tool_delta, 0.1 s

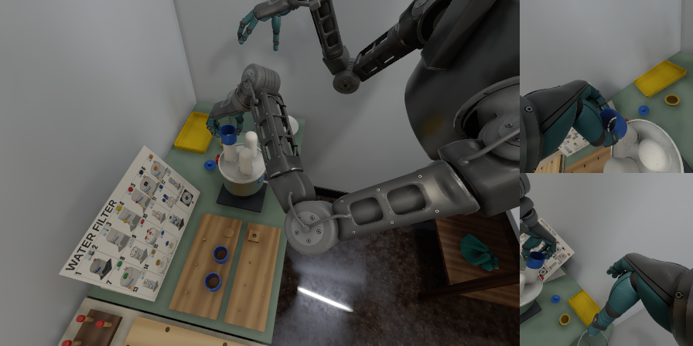R 11 385 774, -25 97 -4, -95 -25 -16, 96, tips 15 -12 123, 21 106 124, 4 106 125, -13 107 122. L -83 534 530, 1 100 -1, 98 -1 -20, 46, tips 15 -15 124, 21 -76 125, 4 -76 125, -12 -70 121. Base. Camera 1638, 3 82 57, 100 -3 0

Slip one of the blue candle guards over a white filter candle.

R500500500t500500500r500500500 L500500524500500500485t499488499i500507499m500505499 B500500500
